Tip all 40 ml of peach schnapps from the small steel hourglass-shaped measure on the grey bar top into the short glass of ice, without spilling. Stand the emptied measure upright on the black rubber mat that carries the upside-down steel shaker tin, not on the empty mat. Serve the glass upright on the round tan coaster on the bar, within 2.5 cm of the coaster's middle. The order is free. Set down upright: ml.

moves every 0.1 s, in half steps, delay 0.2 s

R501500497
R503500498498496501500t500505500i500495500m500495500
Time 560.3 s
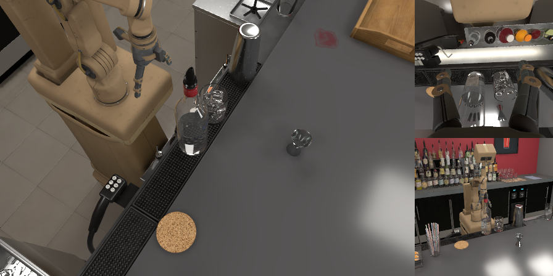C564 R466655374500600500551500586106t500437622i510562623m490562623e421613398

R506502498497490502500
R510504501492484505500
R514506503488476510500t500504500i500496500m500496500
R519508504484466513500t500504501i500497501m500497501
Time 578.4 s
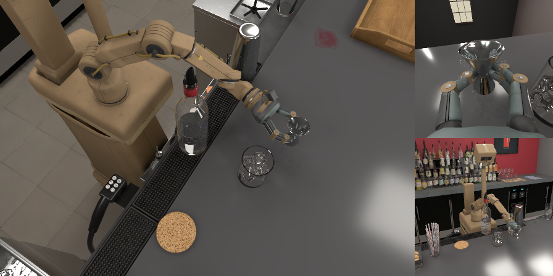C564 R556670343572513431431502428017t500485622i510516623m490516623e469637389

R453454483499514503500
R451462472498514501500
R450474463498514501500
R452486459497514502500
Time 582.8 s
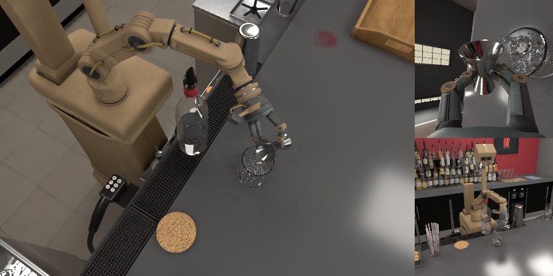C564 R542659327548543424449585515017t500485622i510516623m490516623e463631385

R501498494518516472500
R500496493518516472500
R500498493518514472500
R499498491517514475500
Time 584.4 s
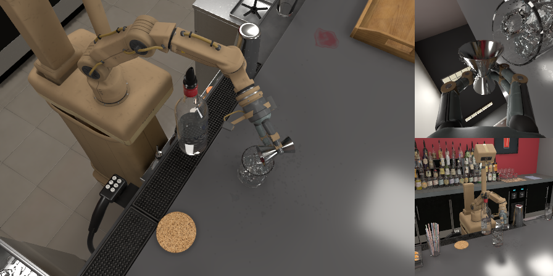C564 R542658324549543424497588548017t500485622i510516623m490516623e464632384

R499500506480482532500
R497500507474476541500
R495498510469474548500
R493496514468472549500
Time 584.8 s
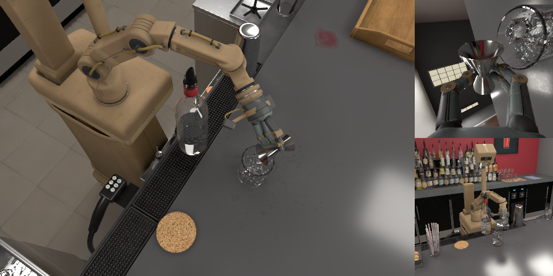C564 R542658326549543424471590532017t500485622i510516623m490516623e463631385

R491496520469470551500
R488494536470470550500
R484494553471470547500
R478494576478474540500
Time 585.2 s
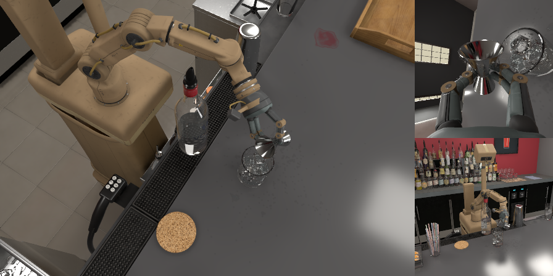C564 R540657332549543424435576501017t500485622i510516623m490516623e461628388

R470494598485480531500
R461498606490484521500
R453504601491490515500
R446514590485500517500
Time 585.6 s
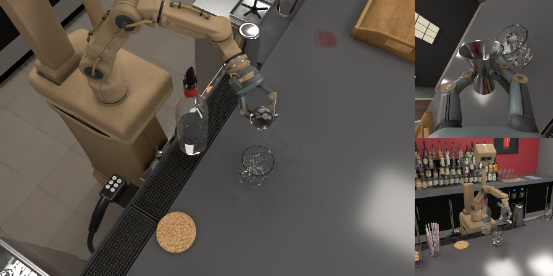C564 R534656352551545426420557479017t500485622i510516623m490516623e453621396

R443522577474508519500
R445532559462510522500
R447542544454510525500
R448554534452504529500
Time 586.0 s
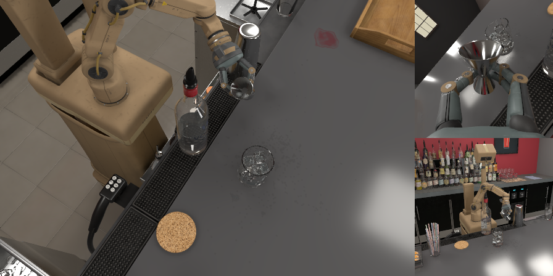C564 R522660369543535417413540471017t500485622i510516623m490516623e449620404

R448564531457496533500
R459574524467494531500
R473580513476494525500
R486574504485498514500
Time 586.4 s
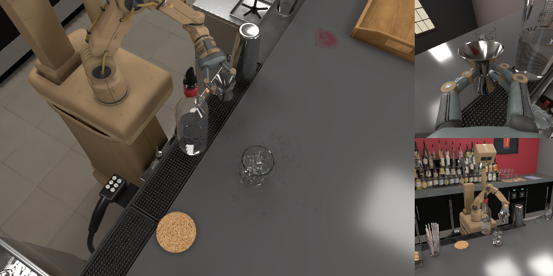C564 R511673376539516409408509462017t500485622i510516623m490516623e456625412

R493562500496500505500
R496544498
R498528497
R500514496
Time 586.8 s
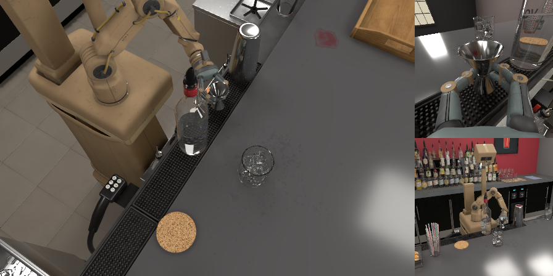C564 R509687377540512409408500460017t500485622i510516623m490516623e463633417

hold
R501502497
hold
hold
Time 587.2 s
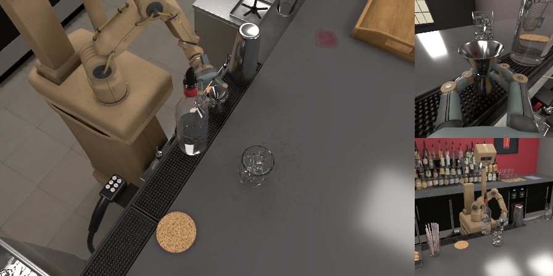C564 R509688377539512409408501460017t500485622i510516623m490516623e464635417

hold
hold
hold
hold
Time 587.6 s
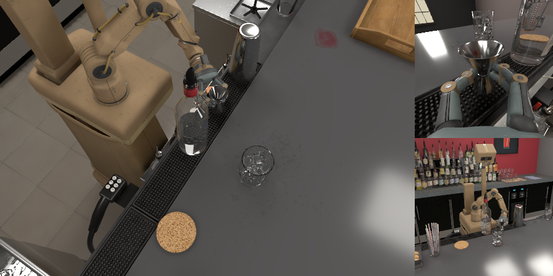C564 R509688377539513409408501460017t500485622i510516623m490516623e464635417

hold
hold
hold
hold
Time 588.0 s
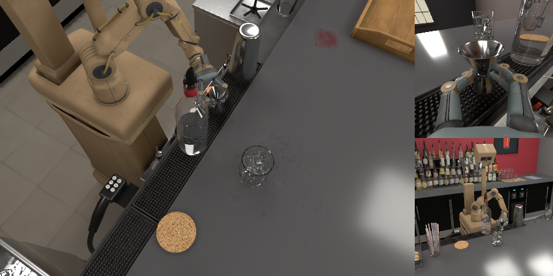C564 R509688377539513409408501460017t500485622i510516623m490516623e464635417

hold
hold
hold
hold
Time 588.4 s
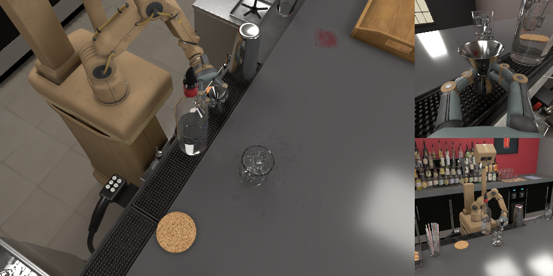C564 R509688377539513409408501460017t500485622i510516623m490516623e464635417

hold
hold
hold
hold
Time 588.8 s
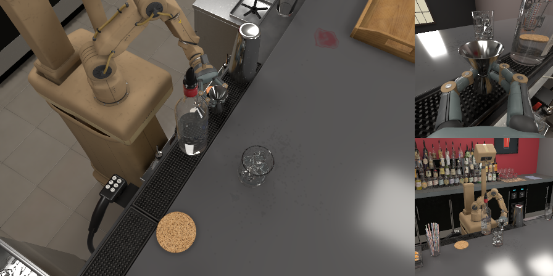C564 R509688377539513409408501460017t500485622i510516623m490516623e464635417

hold
Ri500496499m500495499
R500502500t500503499i500498499m500498499
Rt500499500i500501500m500501500
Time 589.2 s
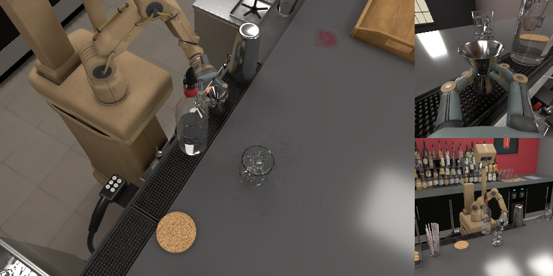C564 R509688377539513409408501460017t500485622i510516623m490516623e464635417

R500500500i500501500m500501500
R498500501t500498500i500502500m500502500
R498500504t500498500i500502500m500502500
R497494509t500495500i500504500m500504500
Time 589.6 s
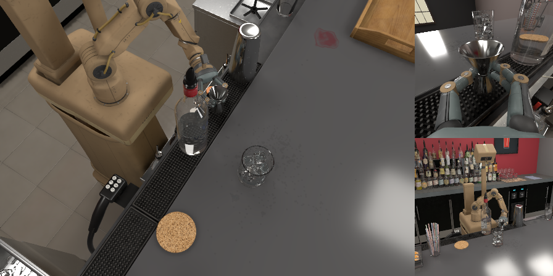C564 R509688377539513409408500460021t500483622i510517623m490518623e463635417

R494484516502502496500t500489500i500510500m500509500
R491464520508506490500t500485500i500515500m500514500
R491442520512510482500t500482500i500518500m500518500
R493420512520514475500t500481500i500519500m500520500
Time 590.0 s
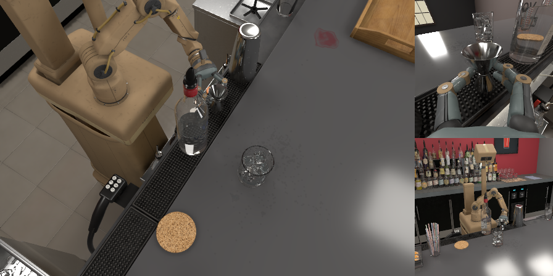C564 R508684381538514409408504462038t500473622i510526623m490526623e460632418

R497404499528514470500t500481500i500520500m500520500
R503396486533510469500t500482500i500518500m500518500
R508394476534506468500t500487500
R517396468530496469500
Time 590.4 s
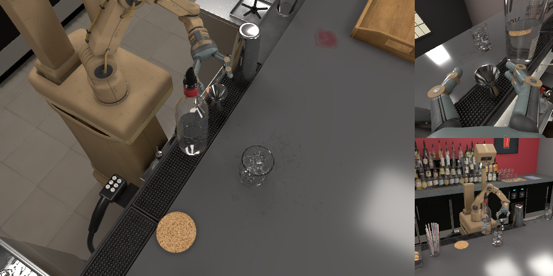C564 R507665382534525409408529474083t500451623i510548624m490549624e449621412

R528396465525486469500
R539398468518476472500
R547402470509468473500
R551404472498464475500
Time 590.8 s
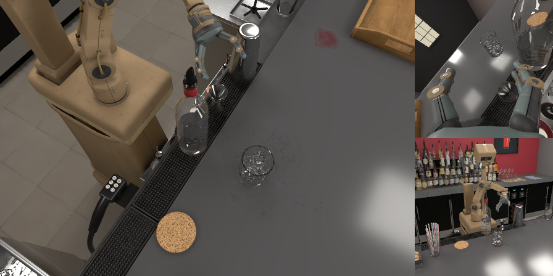C564 R513643376548535419419553475096t500444623i510554623m490555624e437615403

R551402472491464475500t500501500
R547402470485466476500
R540404467479468478500
R532404461473472480500
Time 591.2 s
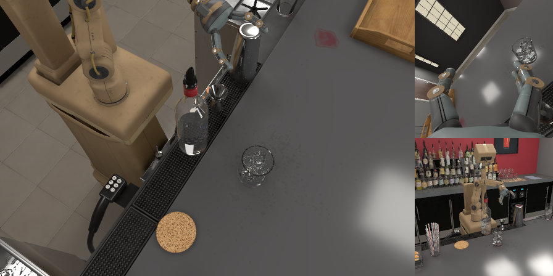C564 R525619371574519436441565451096t500445623i510554623m490555624e431613399

R523404452466476481500
R514408441462482486500
R504414433459488491500
R496422424455492496500
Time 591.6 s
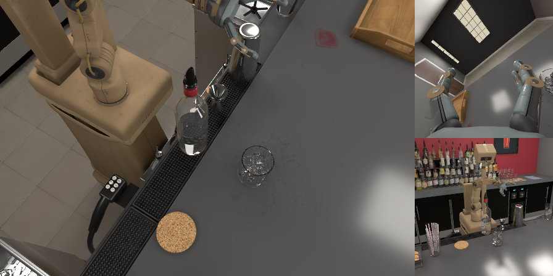C564 R529601362584498446457558431096t500445623i510554623m490555624e430613397

R490434418453496501500
R486452412452500510500
R483472407453502519500
R484500405457500525500
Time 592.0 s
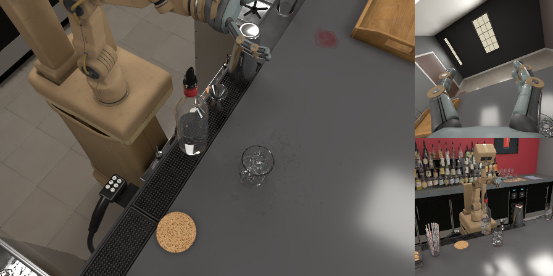C564 R527586343587481454459525412096t500445623i510554623m490555624e432614393

R485526407464500533500
R488554415473496536500
R492576424483492540500
R493592438490488540500
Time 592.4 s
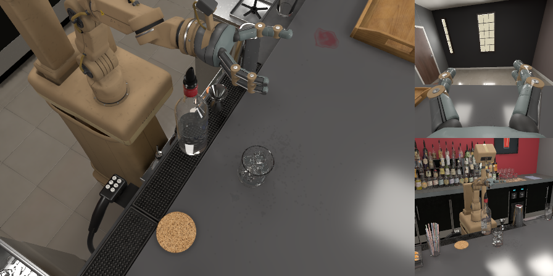C564 R524591327591490459459495409096t500445623i510554623m490555624e437616384

R494602449496486538500
R493608464504482536500
R493612474508480535500
R491614482510478534500
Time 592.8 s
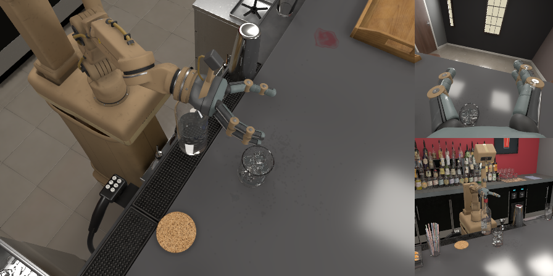C564 R523613316594514470473482406096t500445623i510554623m490555624e440620374

R488614489513476532500
R484612498514476529500
R484610505515476526500
R484602513515476524500
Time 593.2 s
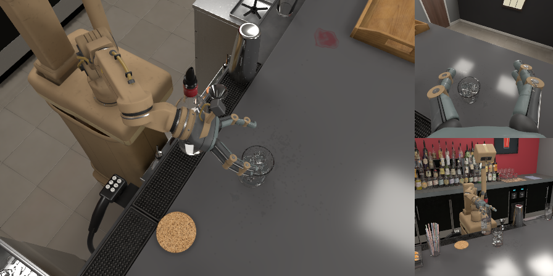C564 R521638315592538488493486401096t500445623i510554623m490555624e442626366

R486590516515478519500
R491572515511482514500
R496558512509486511500
R498542508507492507500
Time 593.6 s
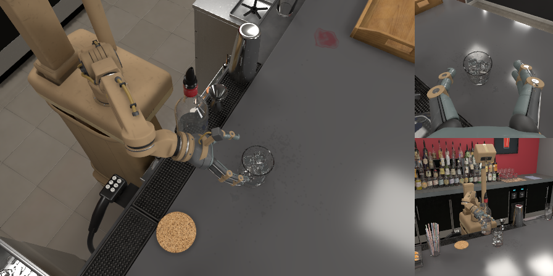C564 R518658318586550507511496401096t500445623i510554623m490555624e443631360

R500526504
R501512502501498502500
hold
hold
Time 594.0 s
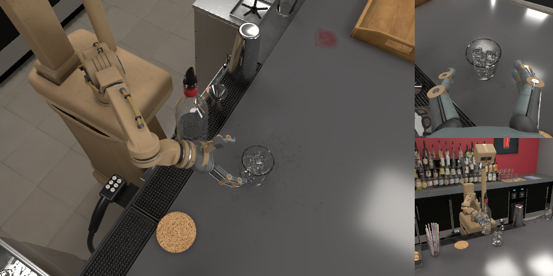C564 R518665320584553512515500401096t500445623i510554623m490555624e444633359

hold
R503504498
R509510499500498500500
R514518500
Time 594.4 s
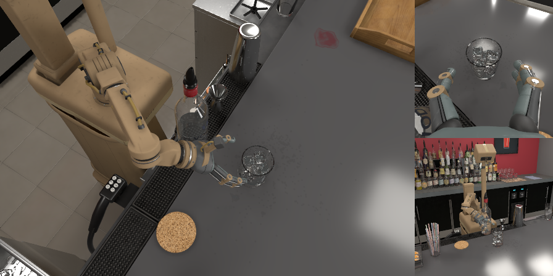C564 R518665320584553513515500401096t500445623i510554623m490555624e445634359

R517524501500496500500
R524530501500496500500
R530534502500496500500
R531532504
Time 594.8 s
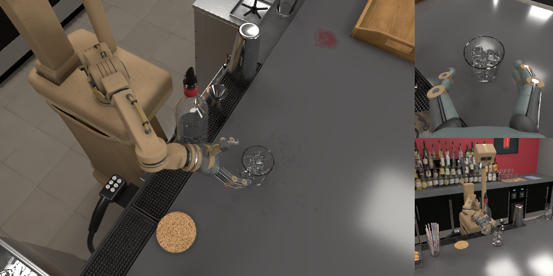C564 R522670320584553515518500402096t500445623i510554623m490555624e447637357

R529528505500498500500
R525522503
R523518502
R520516501
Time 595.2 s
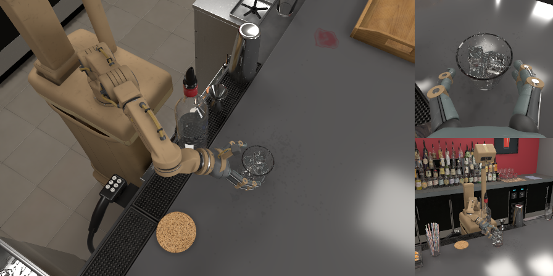C564 R529676321583553516520500402096t500445623i510554623m490555624e451643356

R516512502
R510508501
R507506500
hold
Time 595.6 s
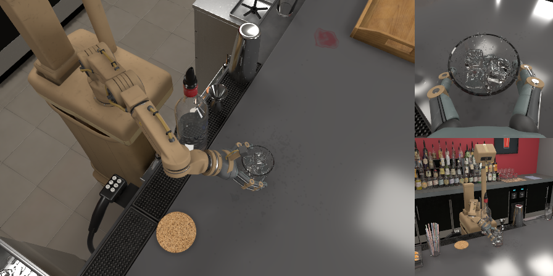C564 R532679322583553516519500402096t500445623i510554623m490555624e454646355

hold
hold
hold
hold
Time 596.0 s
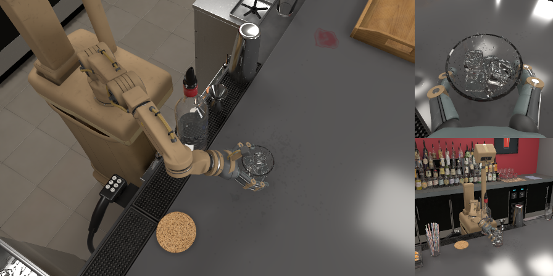C564 R533679322583553516519500402096t500445623i510554623m490555624e454646355

hold
hold
hold
hold
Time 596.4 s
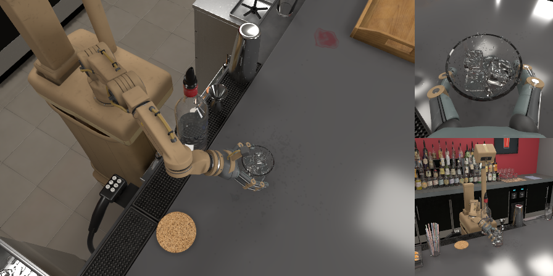C564 R533679322583553516519500402096t500445623i510554623m490555624e454646355

hold
hold
hold
hold
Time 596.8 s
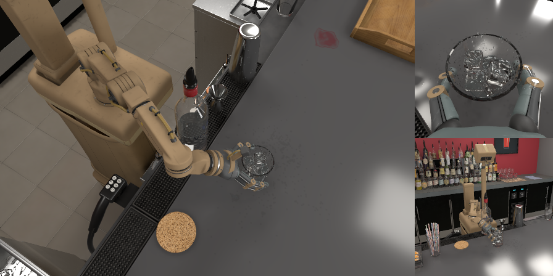C564 R533679322583553516519500402096t500445623i510554623m490555624e454646355

hold
hold
Rt500504500i500496500m500496500
hold
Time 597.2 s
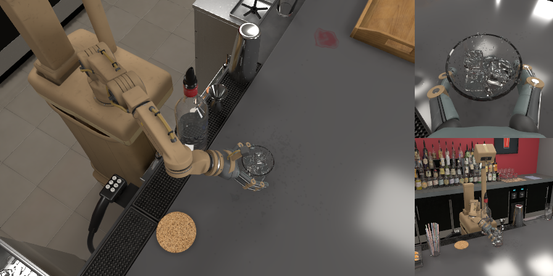C564 R533679322583553516519500402096t500445623i510554623m490555624e454646355

Rt500504500i500496500
Ri500496500m500496500
Rt500502500i500496500
Ri500496500m500496500
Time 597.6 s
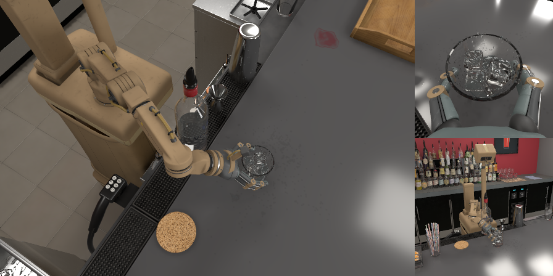C564 R533679322583553516519500402087t500449623i510550623m490551624e454646355

Rt500503500i500496500m500496500
Ri500496500
Rt500503500i500496500m500496500
Rt500503500i500501500m500496500
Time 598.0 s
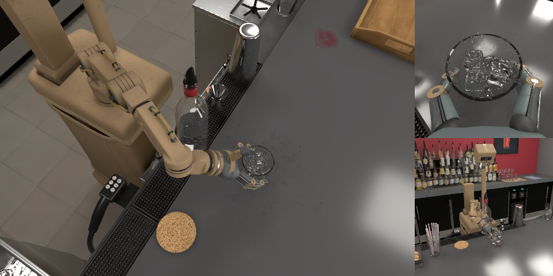C564 R533679322583553516519500402080t500452623i510546623m490546624e454646355

R500500500500498500500t500503500i500501500
Rt500503500m500501500
Rt500503500
Rt500504500i500496500m500496500
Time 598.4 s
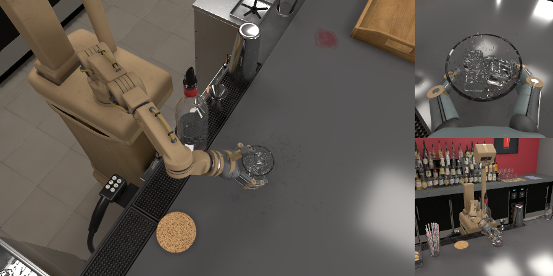C564 R533679322583553517520500402077t500454623i510546623m490545623e454647355

Rt500513500i500489500m500487500
Rt500522499i500481500m500480500
R499496498t500525497i500480499m500480499
R498488497t500525497i500480499m500479499
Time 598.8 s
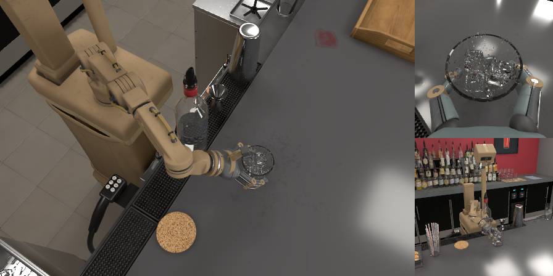C564 R533679322583553517520500402074t500456623i510544623m490544623e454647355

R494476494500502500500
R486466490500504500500
R474458481499506498500
R459460469501510497500
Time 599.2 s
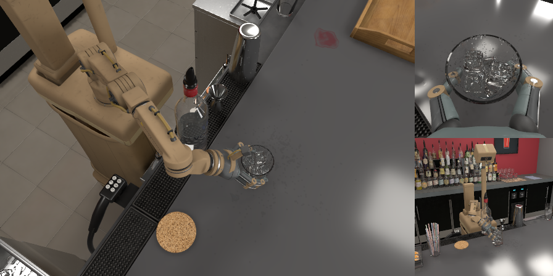C564 R532676321583554516519500402073t500457623i510543623m490544623e453646355

R446466456502512499500
R434472445500514500500
R423476440500518500500
R418480439500518500500
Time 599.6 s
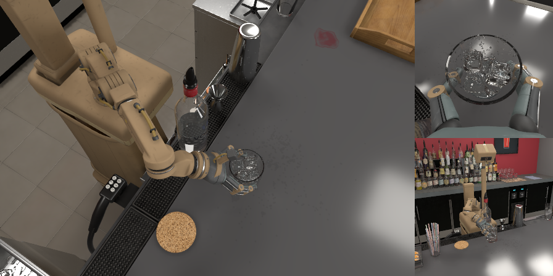C564 R521668312585553509510500401073t500457623i510543623m490544623e447642353

R415484438500518500500
R414490437500520500500
R413496439500522500500
R415502443498522501500
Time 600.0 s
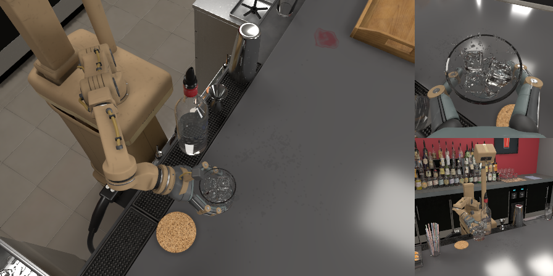C564 R503665298585552497496500400073t500457623i510543623m490544623e438641350

R424508449498518501500
R437518457500514500500
R452526467500512500500
R469532477501510502500
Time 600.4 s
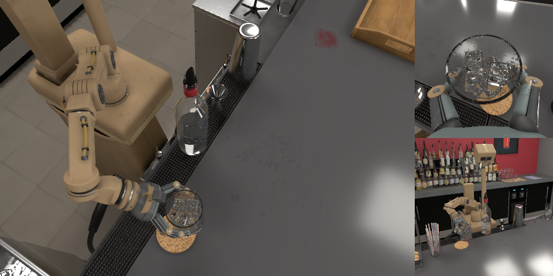C564 R485668286584552485482500402073t500457623i510543623m490544623e431643347

R482530488
R492522495498502501500
R497512499
R498504501
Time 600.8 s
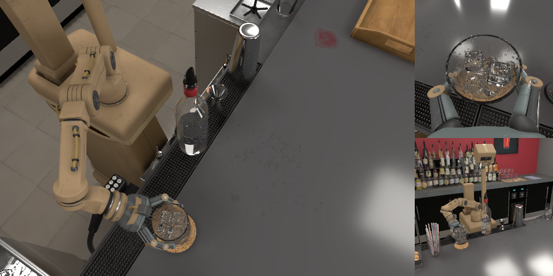C564 R482674283583553482478500402073t500457623i510543623m490544623e429644346

hold
hold
hold
hold
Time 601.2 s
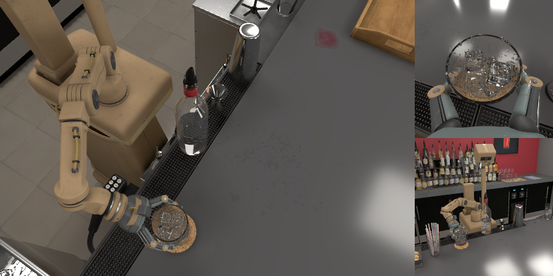C564 R482675283583553481478500402073t500457623i510543623m490544623e429644347

hold
R499496503
R500496504
hold
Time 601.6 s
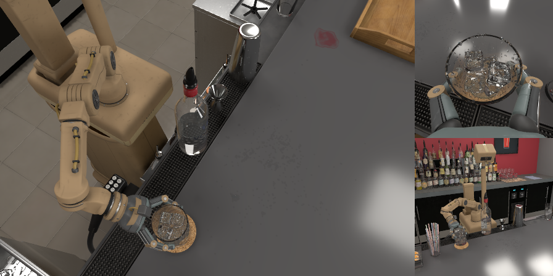C564 R482675283583553481478500402073t500457623i510543623m490544623e429643347

hold
hold
R500500500499500503500
R500502500499500506500
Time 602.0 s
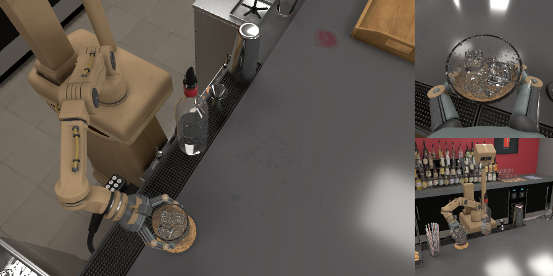C564 R482675283583553481478499402073t500457623i510543623m490544623e429643347

R500504500497500507500
R498506501495500508500
R498506501497500507500
R498506501
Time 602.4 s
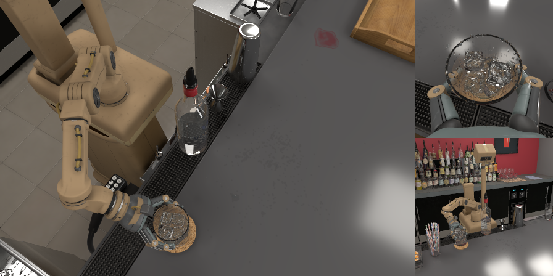C564 R482676283580556480478497402073t500457623i510543623m490544623e430642347

R498508501
R500508500
R500506500
R500498500
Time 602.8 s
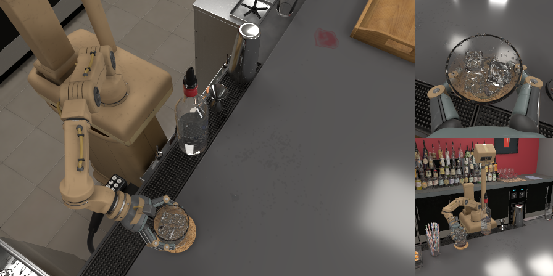C564 R482678283580557480478496402073t500457623i510543623m490544623e430642347

hold
hold
hold
hold
